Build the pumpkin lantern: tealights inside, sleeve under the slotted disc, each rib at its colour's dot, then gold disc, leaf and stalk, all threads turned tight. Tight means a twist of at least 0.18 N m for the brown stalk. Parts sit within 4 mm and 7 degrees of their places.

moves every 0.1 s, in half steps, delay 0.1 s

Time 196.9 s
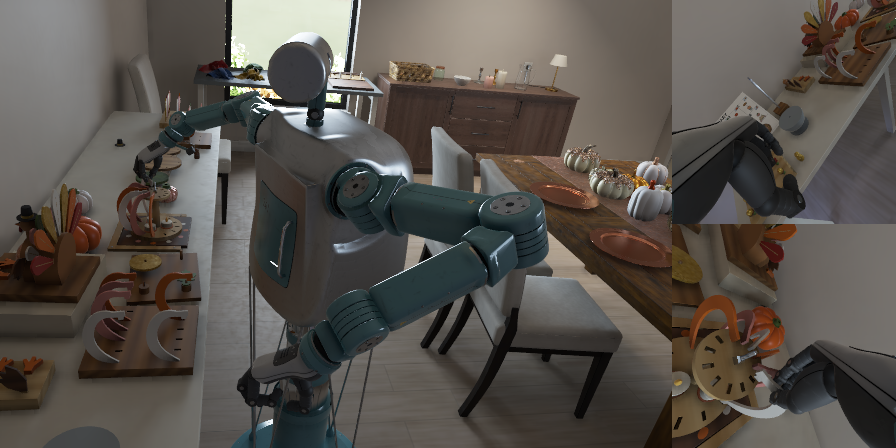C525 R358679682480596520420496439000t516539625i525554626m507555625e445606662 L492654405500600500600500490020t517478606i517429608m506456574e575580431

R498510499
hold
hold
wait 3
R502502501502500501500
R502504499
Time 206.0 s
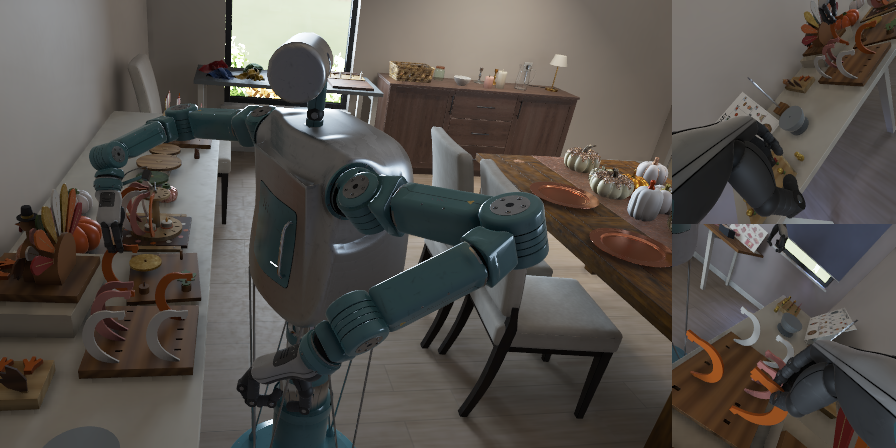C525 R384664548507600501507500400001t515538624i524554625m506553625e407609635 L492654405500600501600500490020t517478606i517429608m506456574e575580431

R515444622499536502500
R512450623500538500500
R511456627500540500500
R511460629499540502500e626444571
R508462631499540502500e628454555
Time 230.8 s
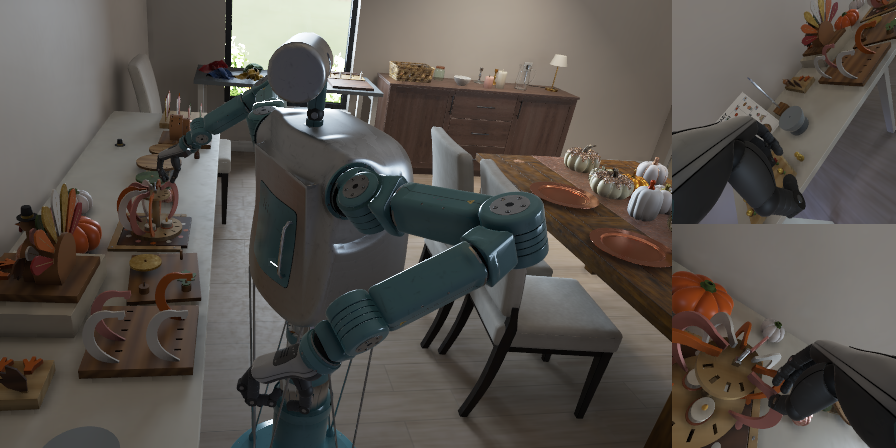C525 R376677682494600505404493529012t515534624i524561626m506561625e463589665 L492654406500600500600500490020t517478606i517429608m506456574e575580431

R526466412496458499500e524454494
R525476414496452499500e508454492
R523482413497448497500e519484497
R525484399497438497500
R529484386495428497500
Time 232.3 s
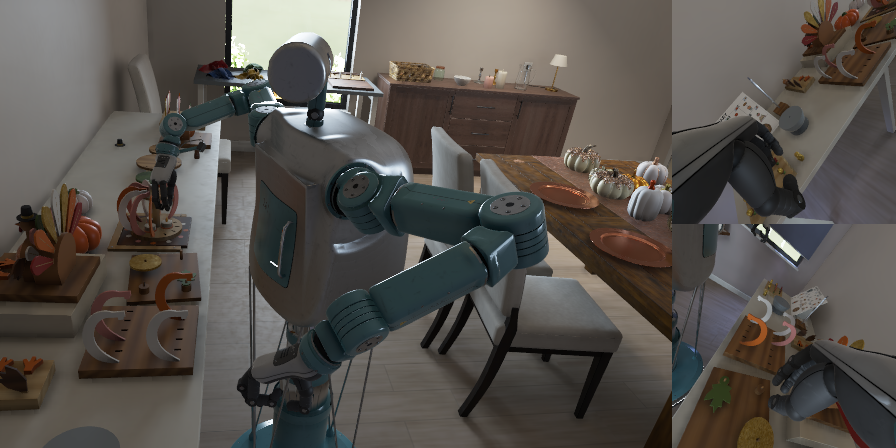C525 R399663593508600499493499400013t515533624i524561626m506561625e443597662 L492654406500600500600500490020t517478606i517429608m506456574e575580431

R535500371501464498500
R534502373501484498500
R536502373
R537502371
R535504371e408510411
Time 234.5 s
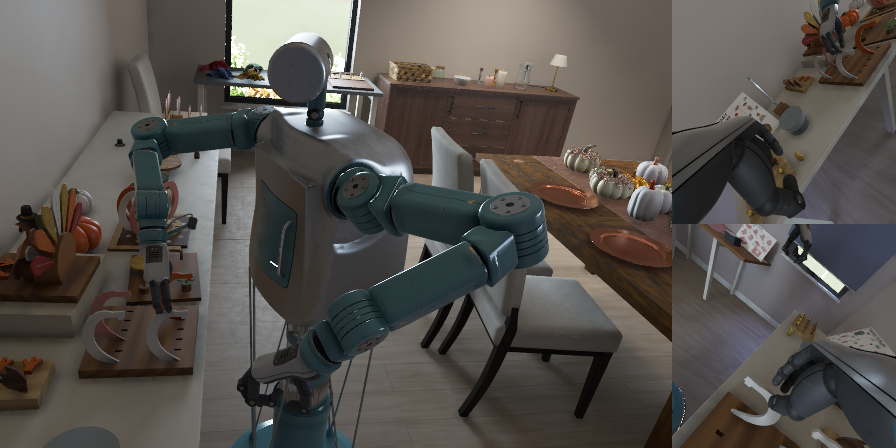C525 R423678502509600501517500401013t515533624i524561626m506561625e392614592 L492654405500600500600500490020t517478606i517429608m506456574e575580431

R498524499
R500528500502500501500
R501526498
R501516498
hold
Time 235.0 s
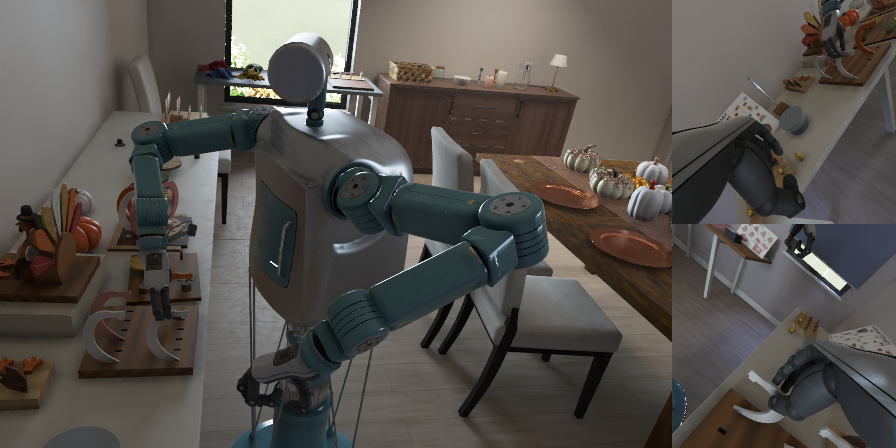C525 R423684501509600502516501401013t515533624i524561626m506561625e393617591 L492654405500600500600500490020t517478606i517429608m506456574e575580431

hold
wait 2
Rt500505500i500494500m500495500
hold
Ri500493500m500495500
Rt500504500i499494499m500494500
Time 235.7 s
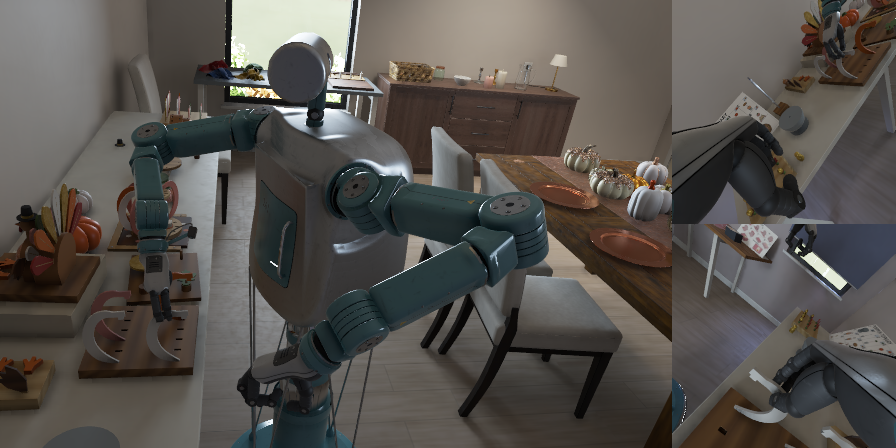C525 R423684501509600502517501401003t515537624i525555626m506556626e393617591 L492654405500600500600500490020t517478606i517429608m506456574e575580431

Rt500499500i499498499
Rt500502499i499497499m500499499
Rt501508497i499496499m500499498
Rt501512496i499495499m499498498
R500496500i499495498m499496498
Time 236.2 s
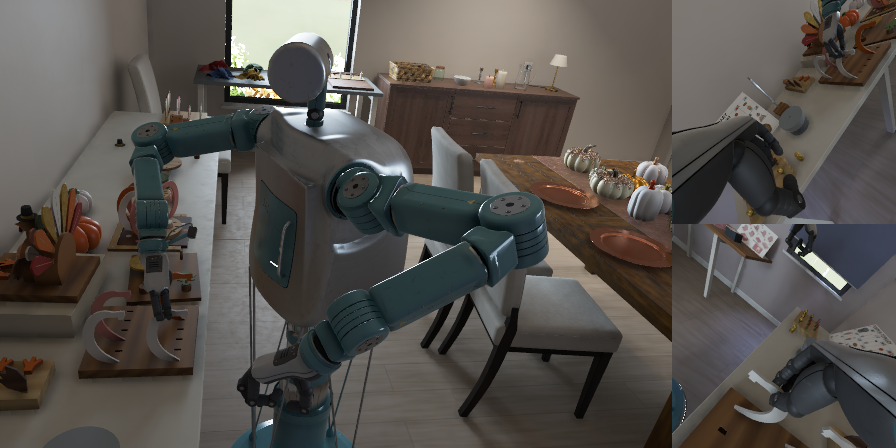C525 R423684501509600502517501401001t515537624i524553626m506554625e393617591 L492654405500600500600500490020t517478606i517429608m506456574e575580431

R498486499t501511497i499494498
R498484499
hold
hold
hold
hold
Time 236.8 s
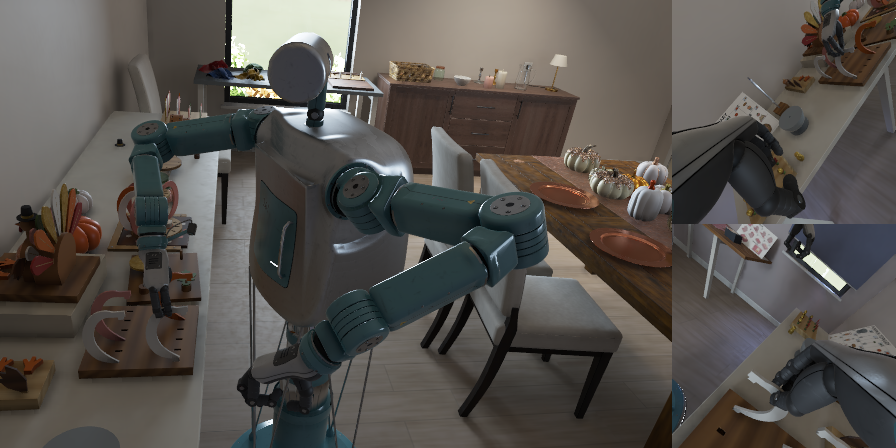C525 R423682501509600502517500401001t515538624i524553626m506554625e393616591 L492654405500600500600500490020t517478606i517429608m506456574e575580431

hold
R498474499
R494446498
R490410497
R490388499e490432508
R488380507
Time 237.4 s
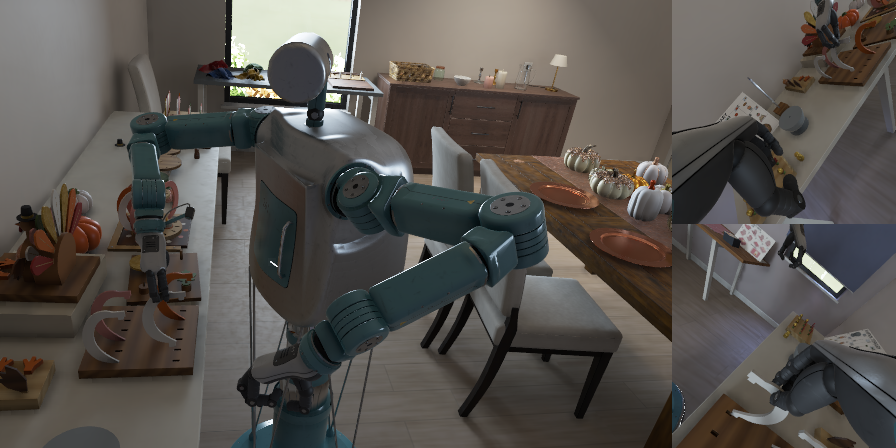C525 R421662501509600502517500401001t515538624i524553626m506554625e391607592 L492654405500600501600500490020t517478606i517429608m506456574e575580431

R486388521
R481406555
R476424589
R474444611
R476460622e539484631
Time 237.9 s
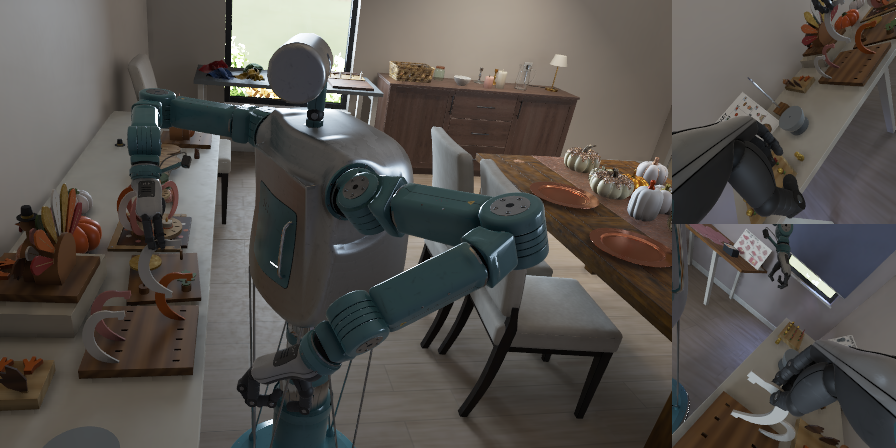C525 R416642518509600502516500401001t515538624i524553626m506554625e394596611 L492654406500600501600500490020t517478606i517429608m506456574e575580431

R475472626
R476480628
R475486630
R475488630
R474492630
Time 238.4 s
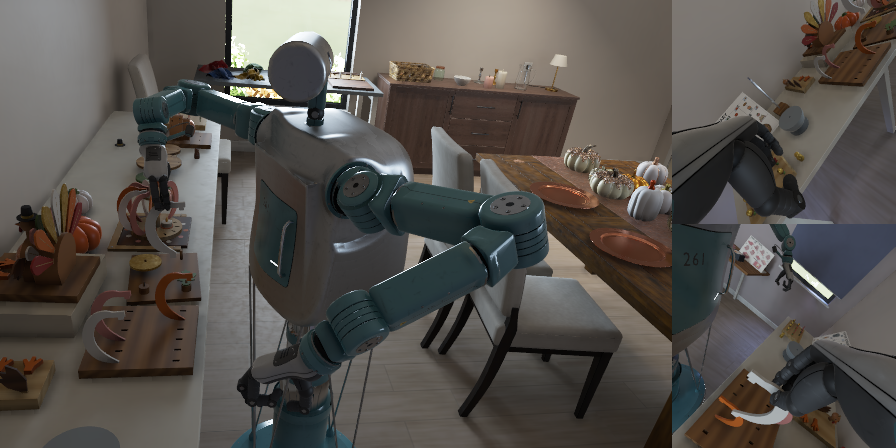C525 R410636551509600501516500401001t515538624i524553626m506554625e413596643 L492654406500600501600500490020t517478606i517429608m506456574e575580430

R475494630502502501500
R475498632502510501500
R475500632502520501500e615512566
R474502628500542500500e628520557
R475502624499566502500e638518543
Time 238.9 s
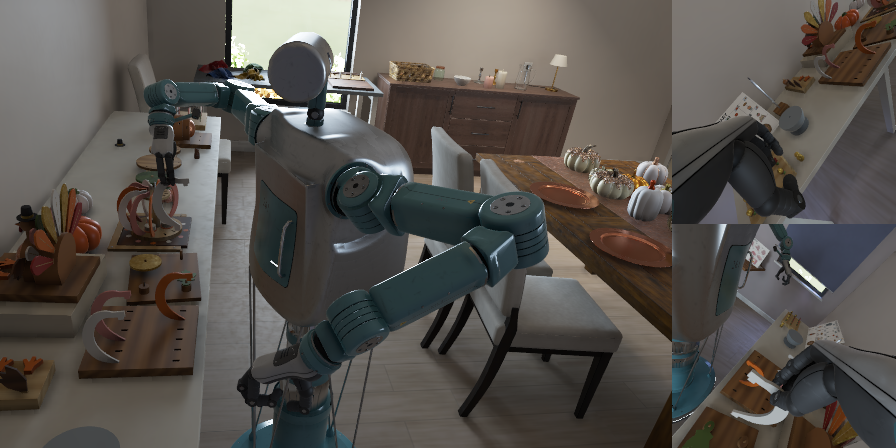C525 R404635587508600498494499400001t515538624i524553626m506554625e443599662 L492654405500600501600500490020t517478606i517429608m506456574e575580431

R479504618501578502500e641514532
R483504611501580502500
R482504605501580502500
R480506604503580503500
R480508604503580503500e589494491
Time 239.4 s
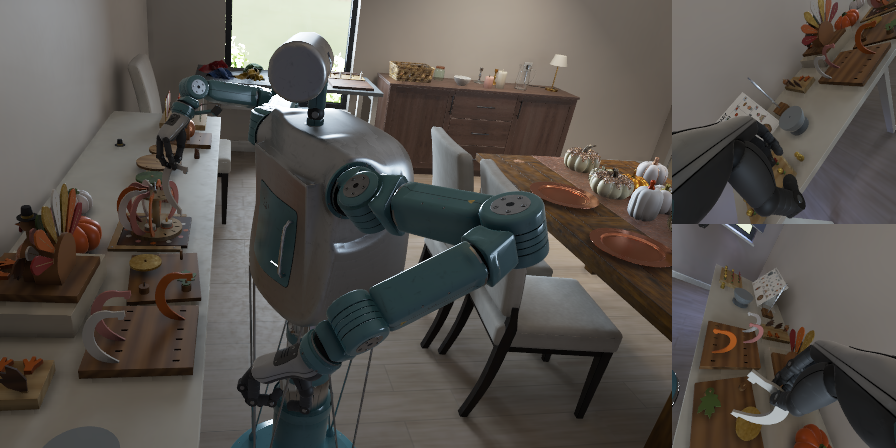C525 R400636613504600495435499424001t515538624i524553626m506554625e475600665 L492654405500600501600500490020t517478606i517429608m506456574e575580430

R482508605503580503500e578490488
R482508605503580503500e559488487
R480510604503580503500
R481512603503580503500
R481514603504580501500e516480494
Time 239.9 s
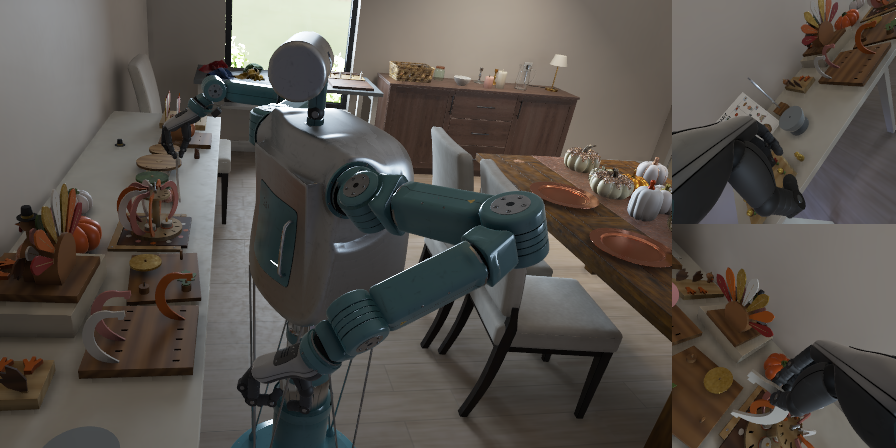C525 R395639640499600496401498486001t515538624i524553626m506554625e490596662 L492654406500600500600500490020t517478606i517429608m506456574e575580430

R479516602504580501500e498486499
R479520602504582501500e484492504
R479522600504582501500e469498508
R479526600504580499500
R474534603504570499500
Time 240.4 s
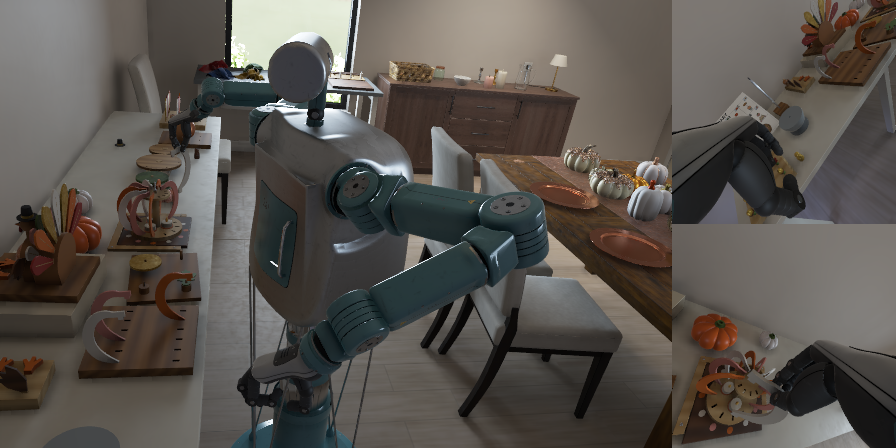C525 R391644667497600500417497556001t515538624i524553626m506554625e486595663 L492654405500600500600500490020t517478606i517429608m506456574e575580431

R474546599504558499500
R479564571502538499500
R482580535e465526505
R482602504502504501500e468532504
R482612489e464532503
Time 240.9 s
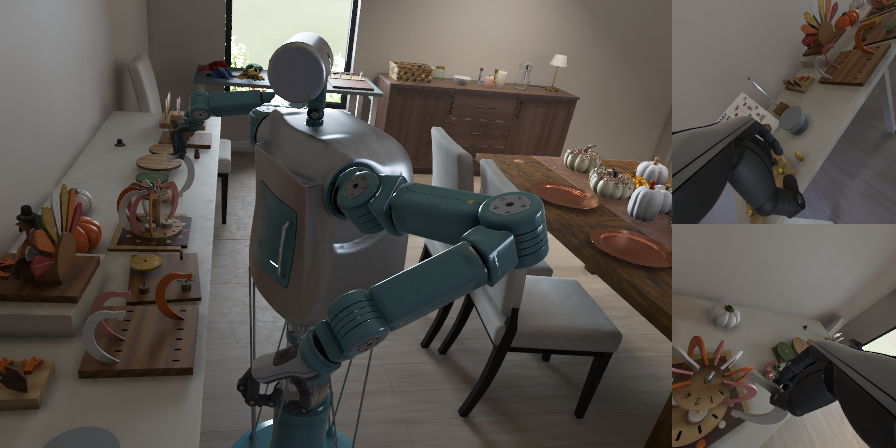C525 R386662682498600502437497577001t515538624i524553626m506554625e475599665 L492654405500600501600500490020t517478606i517429608m506456574e575580431

R487596488e467528501
R492570492e475524500
R495540495
R499518498
R500506500
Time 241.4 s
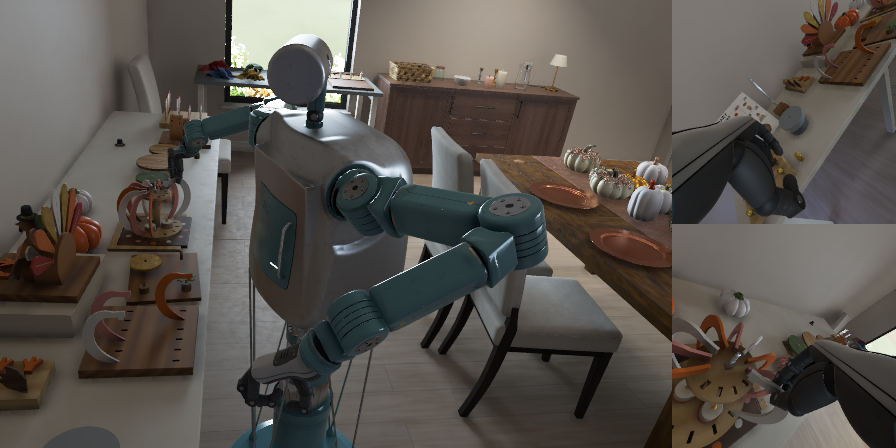C525 R384678680497600503437496577001t515538624i524553626m506554625e469604665 L492654405500600500600500490020t517478606i517429608m506456574e575581431

hold
hold
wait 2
R501500498500504500500
R499500496501508502500
R500500494501510504500
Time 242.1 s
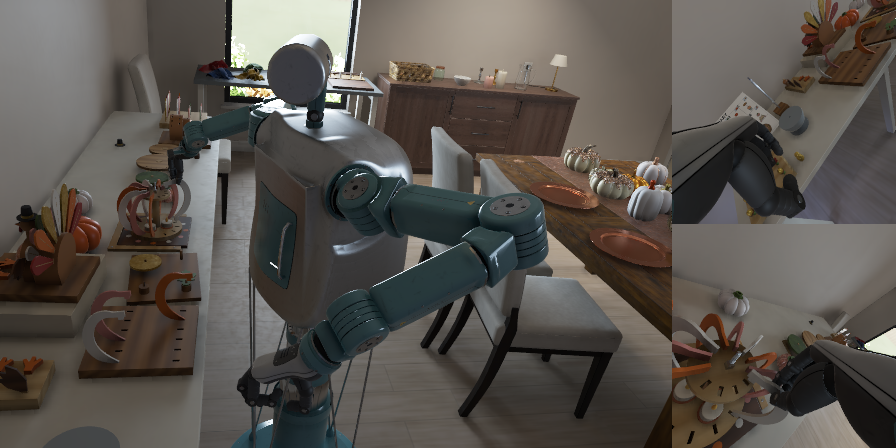C525 R384678680497600503439496579001t515538624i524553626m506554625e469604665 L492654406500600500600500490020t517478606i517429608m506456574e575581431

R499500496501510504500
R501502498
hold
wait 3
R500500500500502500500
R500504500
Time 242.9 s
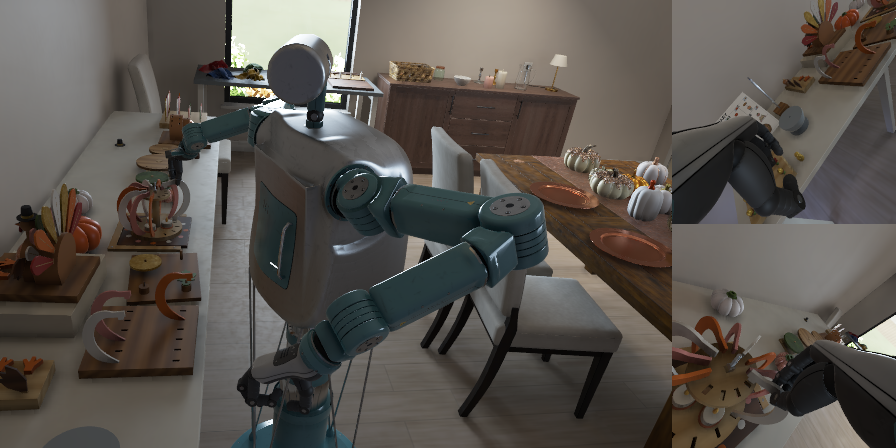C525 R384678680495600504443494582001t515538624i524553626m506554625e468605665 L492654405500600500600500490020t517478606i517429608m506456574e575581431

R500508500
R500512500
Rt500511496i498494497m500497498
hold
hold
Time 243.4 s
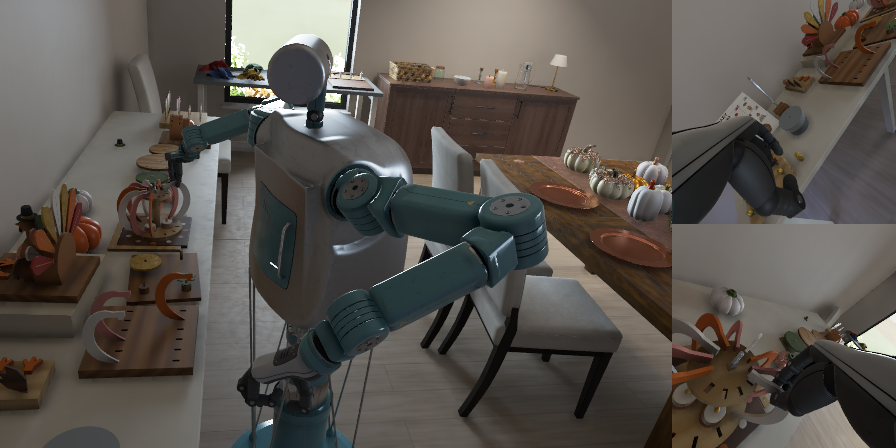C525 R383680680495600504443494582000t514538624i524553626m506555625e468606665 L492654406500600500600500490020t517478606i517429608m506456574e575581431

hold
hold
R502502501500504500500
R502504501500508500500
R500508500
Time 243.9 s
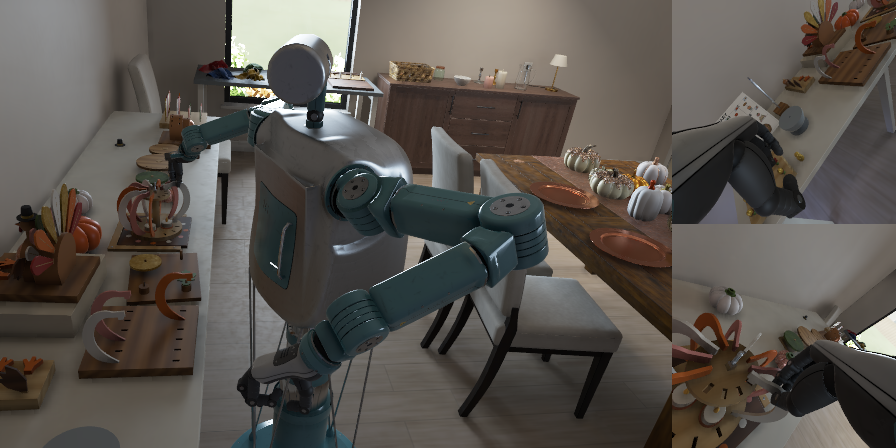C525 R384681680495600504445494584000t514539624i524553625m506555625e467606665 L492654405500600500600500490020t517478606i517429608m506456574e575581431

R498512499
R500512500
R500512500
hold
hold
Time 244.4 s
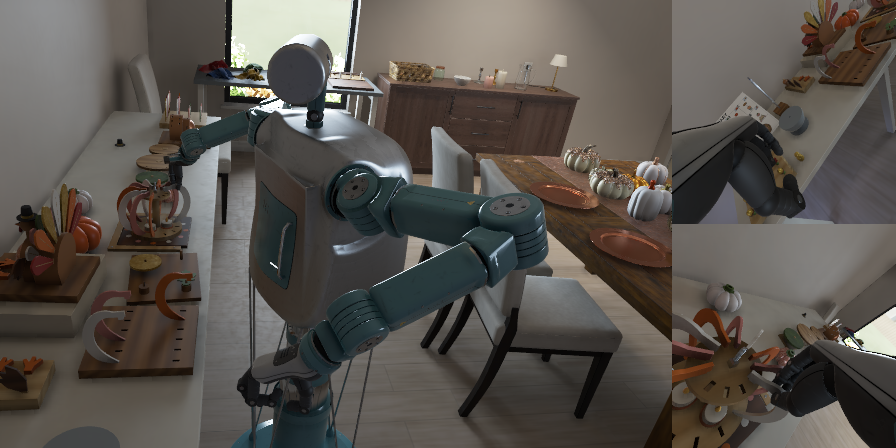C525 R384683680495600504446494584000t514539624i524553625m506555625e466607665 L492654405500600500600500490020t517478606i517429608m506456574e575581431

Rt502510496m500495498
hold
hold
Rt501505498i499497499m500498499
R500498500t499500500i500501500m499500500
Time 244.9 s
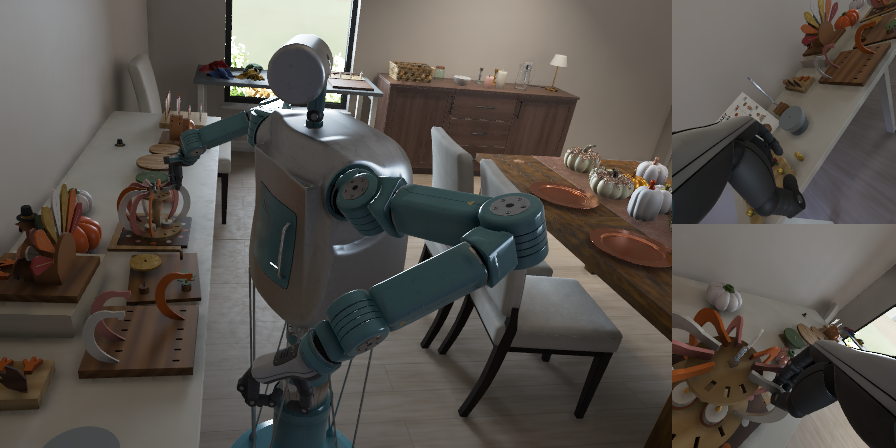C525 R384683680495600504446494584001t514538624i524553625m507555625e466607665 L492654406500600500600500490020t517478606i517429608m506456574e575581431

Rt500499500m500501500
R500496500t500499500i500502500m500502500
Rt500498500i500502500m500503500
R500494500t500498500i500503500m500503500
R501476498t500497500i500505500m500503500
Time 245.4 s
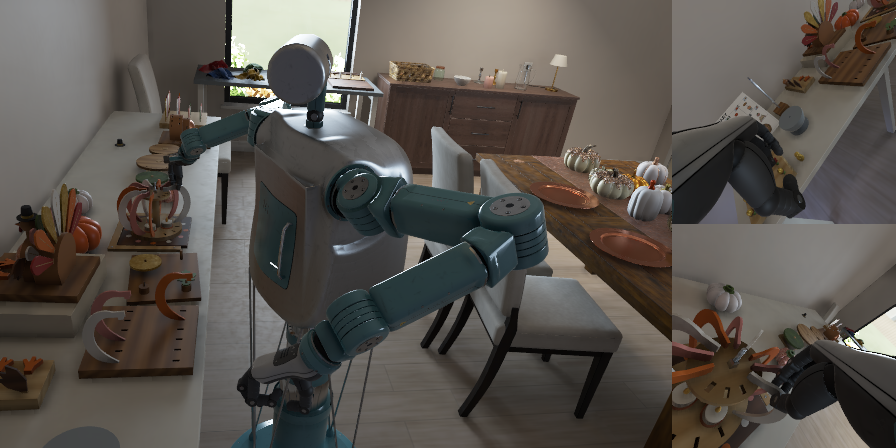C525 R384682680495600504446494584007t514535624i524556625m506558625e466606665 L492654405500600500600500490020t517478606i517429608m506456574e575581431

R503456488499498502500t501498500i500505500
R511446459499490502500e533490501
R520446427498478501500m500501500e544490499
R525454399495458503500e554482498
R529466386493438504500e557476495
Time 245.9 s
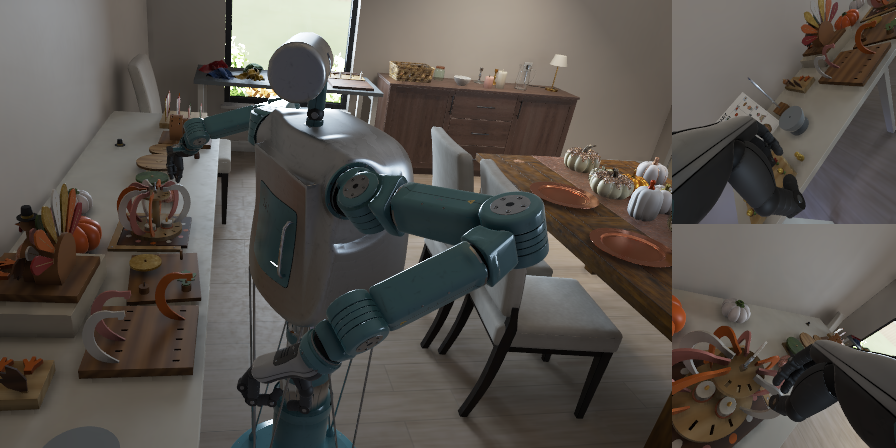C525 R387670666493600501433494574012t515534624i524561625m506561625e475603665 L492654405500600500600500490020t517478606i517429608m506456574e575580431

R528474379490426506500t500499501e556472492
R529480377489422503500e545464493
R529486377487420501500
R529488377487418501500
R526490379485418500500
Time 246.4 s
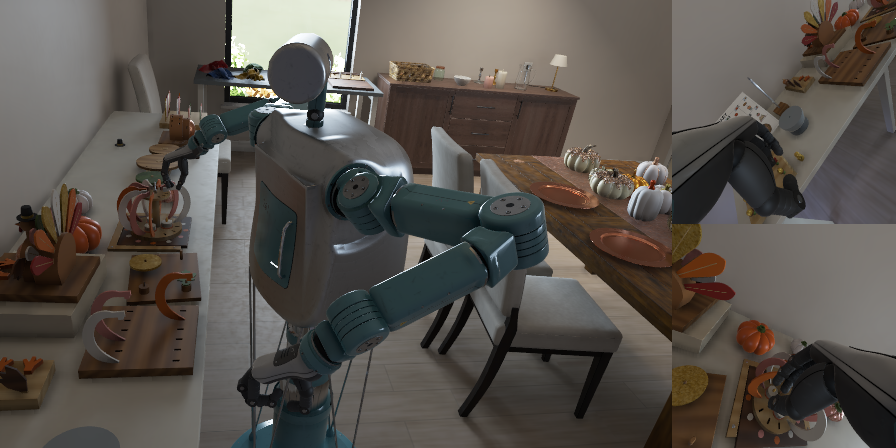C525 R394665634494599488401496515013t515533625i524561625m506561625e483592664 L492654405500600500600500490020t517478606i517429608m506456574e575580431

R526492379486422498500e438420498
R522496388488428497500e417424494
R521500400489436495500e404430489
R517502405491440494500e408460490
R518502401491438494500e422512498
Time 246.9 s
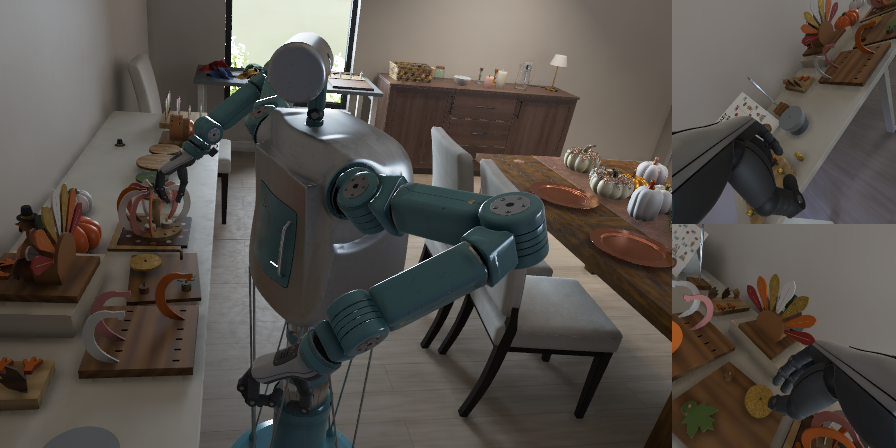C525 R400664603510597479413498450013t515533625i524561625m506561625e464575662 L492654405500600500600500490020t517478606i517429608m506456574e575580431

R520504394491434494500e430554506
R525504384492428492500
R524506378494422492500
R525510374494420490500
R524512372497422489500
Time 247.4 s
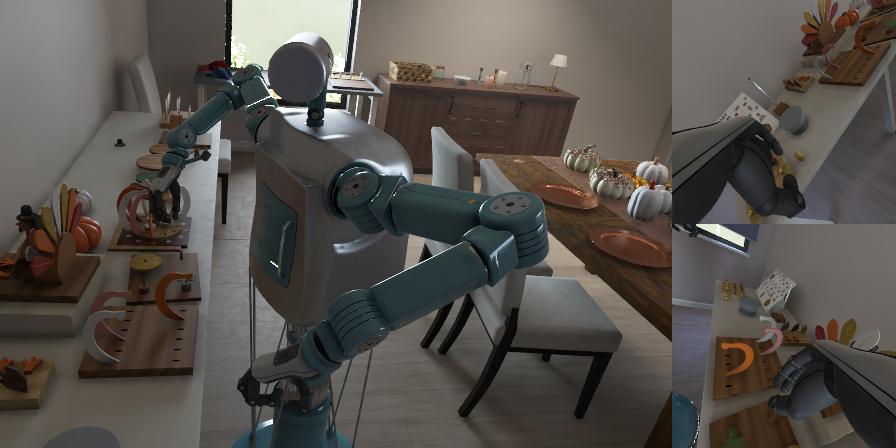C525 R406665576528595486457499410013t515533625i524561625m506561625e438592660 L492654406500600500600500490020t517478606i517429608m506456574e575580431

R526516370499424489500
R528522371499428489500
R528534379500442492500e388578379
R525544391500460494500e416562382
R517550428501478498500
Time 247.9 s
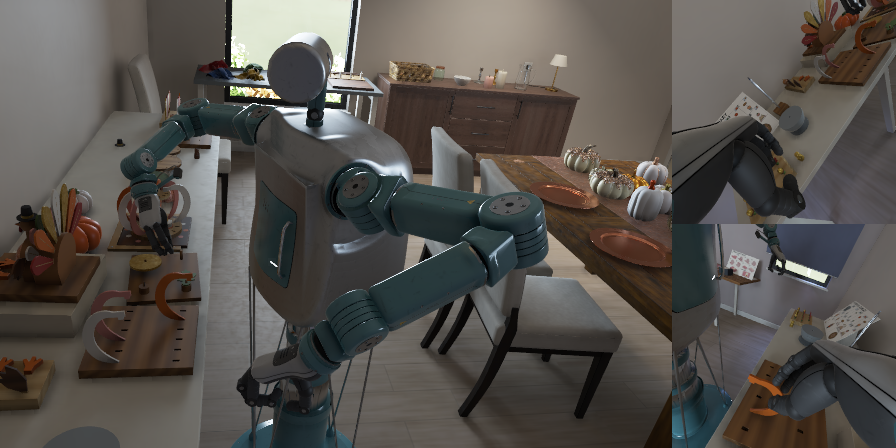C525 R413672545539592505512500401013t515533625i524561625m506561625e406613633 L492654405500600500600500490020t517478606i517429608m506456574e575580431

R509550465500492500500
R505532491
hold
R500502500
R500500500500500500500
hold
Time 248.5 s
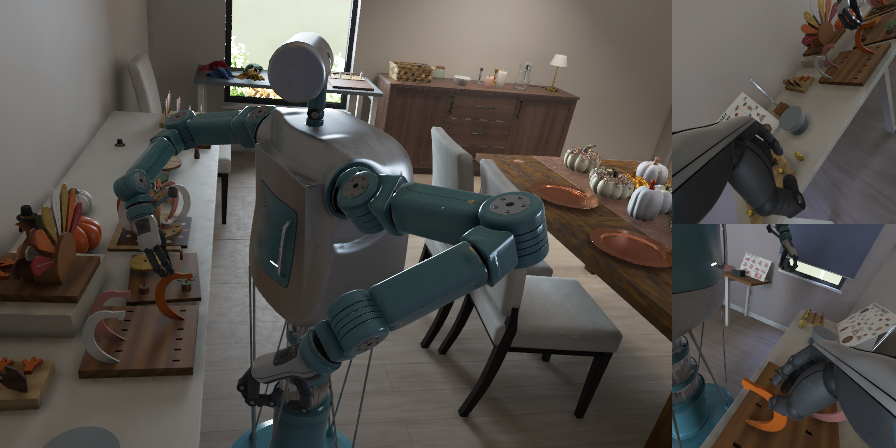C525 R414679540539592507516500401013t515533625i524561625m506561625e404617628 L492654405500600501600500490020t517478606i517429608m506456574e575580431

R500500500
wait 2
R500512500
R500524500
R502530501
R502526501
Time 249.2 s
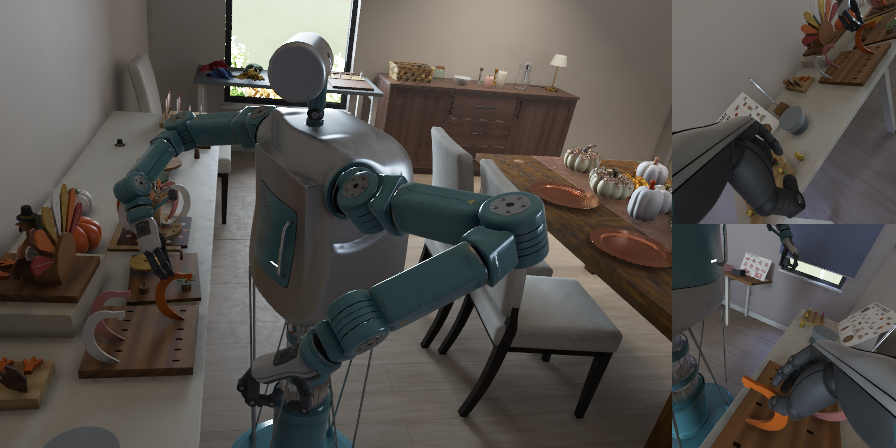C525 R414682540539592507516500401013t515533625i524561625m506561625e404619627 L492654405500600500600500490020t517478606i517429608m506456574e575580431

R500516500499500502500
hold
hold
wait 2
Rt500506500i500495500m500495500
hold
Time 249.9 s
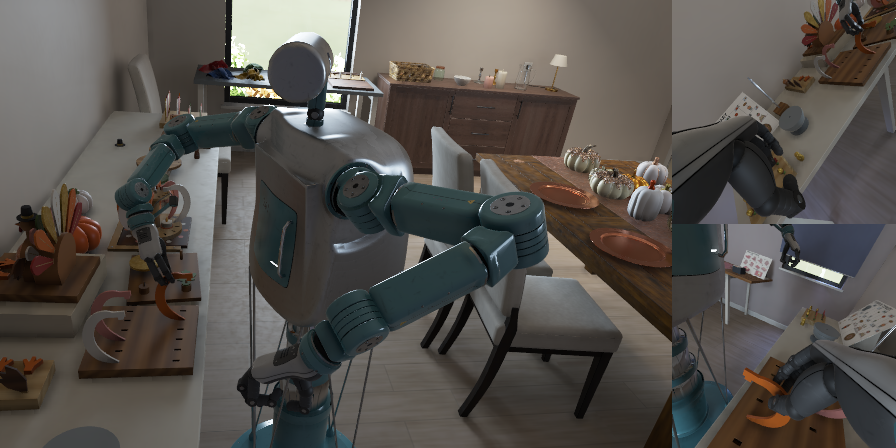C525 R414685540539592506516500401013t515533625i524561625m506561625e404620627 L492654405500600500600500490020t517478606i517429608m506456574e575580431

Rt500507500i500494500m500495500
Rt500506500i500494500m500495500
R500496500t500501500i500494500m500497500
R500488500t501506498i499498499m500499499
R500486500t501511496i498497498m500497498
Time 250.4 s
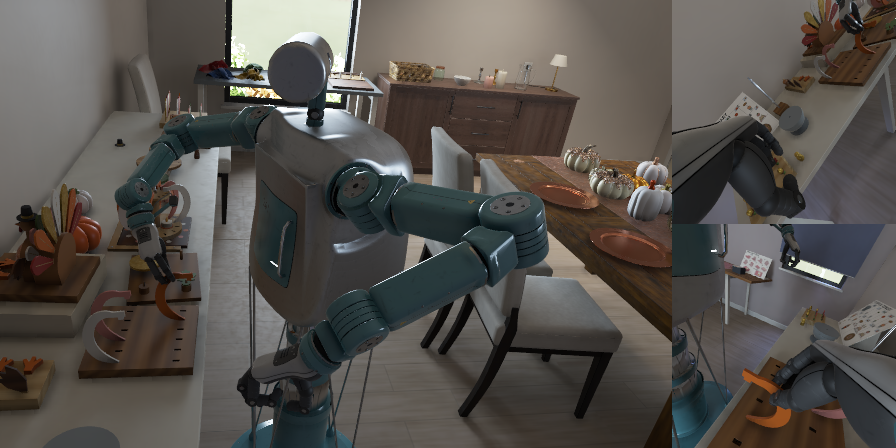C525 R414684540539592506516500401002t515537626i525554627m507555626e404619627 L492654405500600500600500490020t517478606i517429608m506456574e575580431

R500490500t502515494i498497497m499496497
Rt501513495m499495497
Rt501511496i499494498
Rm500494497
hold
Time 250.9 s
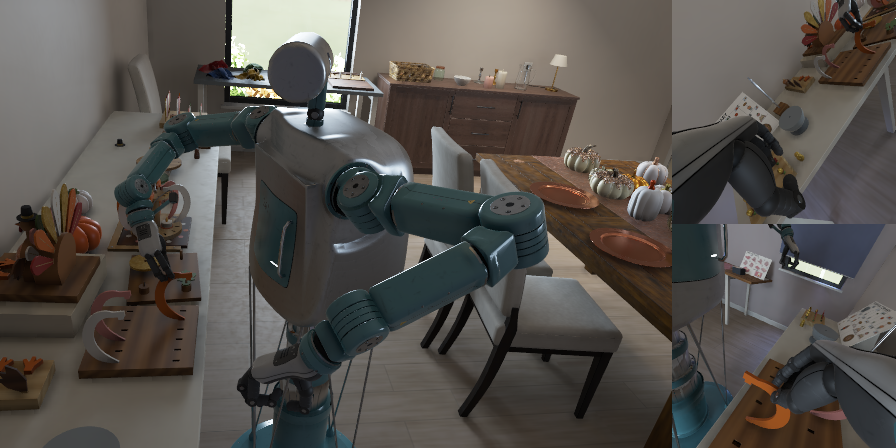C525 R414683540539592506516500401000t515540624i524556626m506556625e404619627 L492654405500600500600500490020t517478606i517429608m506456574e575580431

hold
Rt500505499i499497499m500497499
Rt500501500i500501500m499500500
Rt500499500m500501500
Ri500502500m500502500
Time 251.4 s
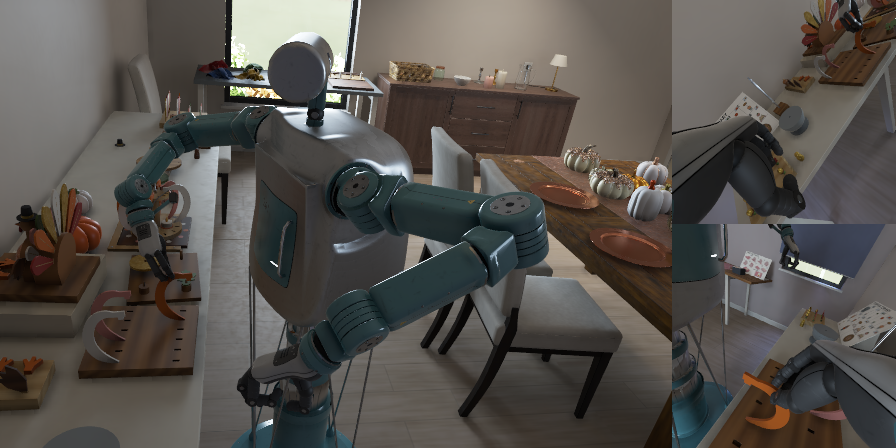C525 R414683540539592506516500401003t515539625i524557626m506557625e404619627 L492654405500600500600500490020t517478606i517429608m506456574e575580431

Rt500498500i500502500m500502500
Rt500497500i500503500m500503500
Rt500495500i500504500m500504500
Ri500503500m500502500
Ri500501500
hold
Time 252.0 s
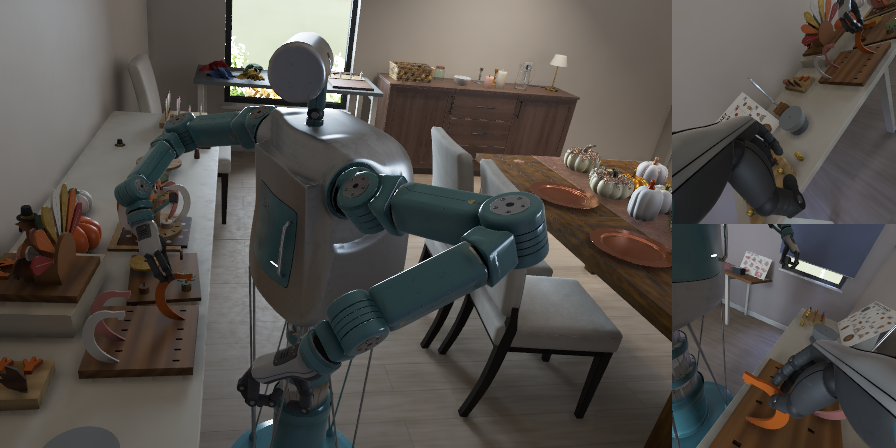C525 R414683540539592506516500401013t515534625i524561626m507561625e404619627 L492654405500600500600500490020t517478606i517429608m506456574e575580431

R500504500
R500514500
R500516500
hold
hold
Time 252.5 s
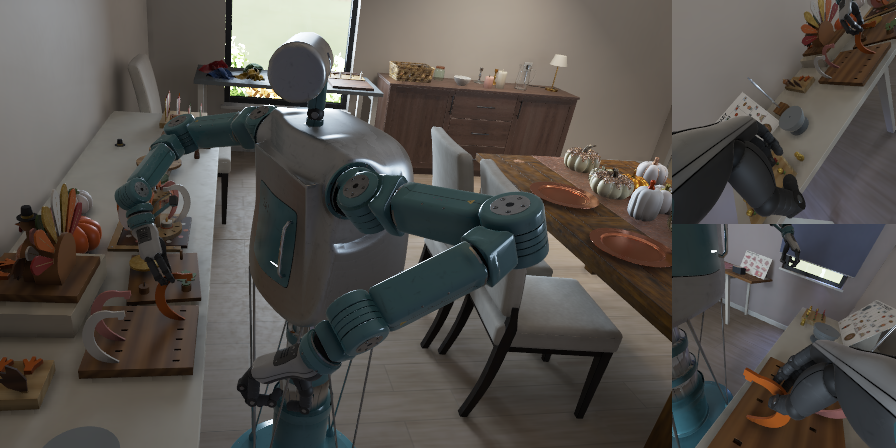C525 R414685540539592506516500401013t515533625i524561626m507561625e404620627 L492654405500600500600500490020t517478606i517429608m506456574e575580431

hold
Rt500506500i500493500m500495500
R500500500
Rt500506500i500492499m500494500
Rt500506500i500494499m500494500
R500496500t500501499i500498499m500494499
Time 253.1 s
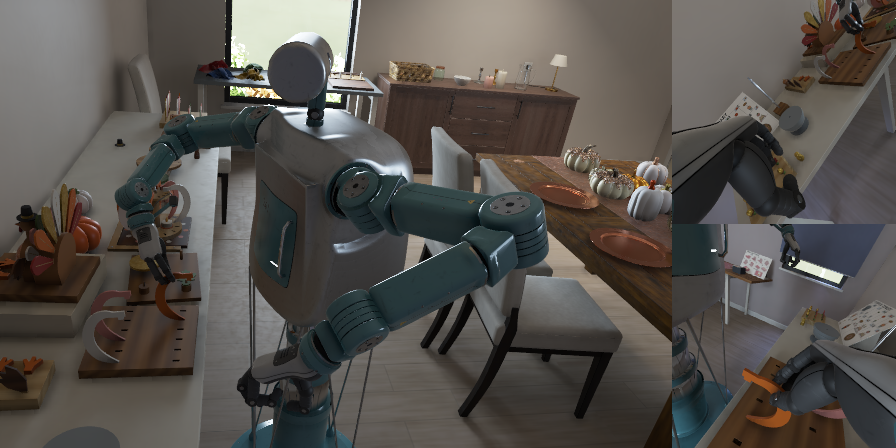C525 R414685540539592506516500401002t515538625i524555626m507556626e404620627 L492654405500600500600500490020t517478606i517429608m506456574e575580431

R500488500t501507498i499497499m500499499
R498486499t501512496i498496498m499498498
R500490500t502515495i498494498m499497497
Rm499495497
R500500500t502512496
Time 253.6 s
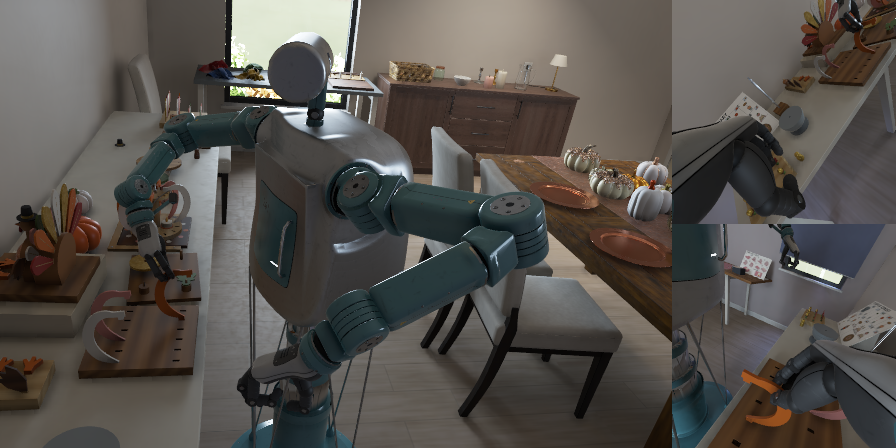C525 R414683540539592506516500401000t515539625i524554626m506555625e404619627 L492654405500600500600500490020t517478606i517429608m506456574e575580431

Ri498493497
hold
hold
R498474499
R496446499
